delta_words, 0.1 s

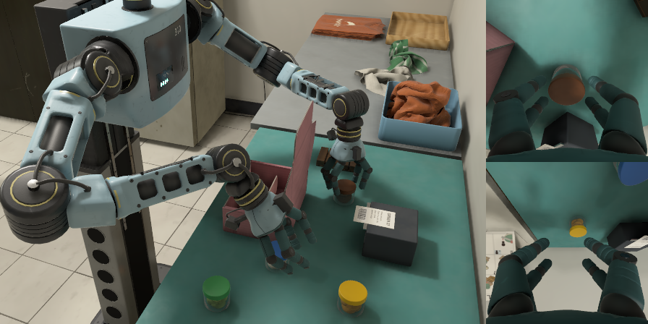R 106 612 621, 61 77 -20, 31 0 95, 49, tips 19 -33 131, 19 32 131, -19 32 131, -19 -32 131. L 272 716 977, 5 99 -13, 93 0 36, 59, tips 19 38 131, 19 -38 131, -19 -38 131, -19 38 131. Base. Camera 767, 0 55 83, 100 0 0

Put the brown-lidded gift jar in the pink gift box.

R right 0 open 1t500500500i500500500m500500500r500500500 L down 1 close 23t500488500i500512500m500512500r500488500 B500500500
